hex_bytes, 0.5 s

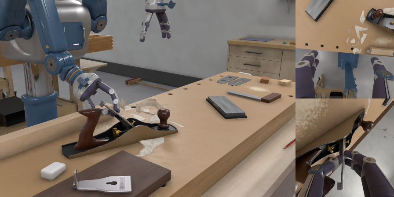R -100 309 856, 76 53 -38, 65 -67 37, 0, tips 0 -11 143, 12 6 146, -12 5 146. L 28 122 1167, 0 100 0, -63 0 -78, 126, tips 0 75 145, 12 -74 147, -12 -74 147. Camera 1337, 0 30 95, 100 -1 0

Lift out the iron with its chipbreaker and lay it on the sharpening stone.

7C982C81F8137F77E0FFF8007E381880081881280081180E800800800800800800000800800800800800800800800800
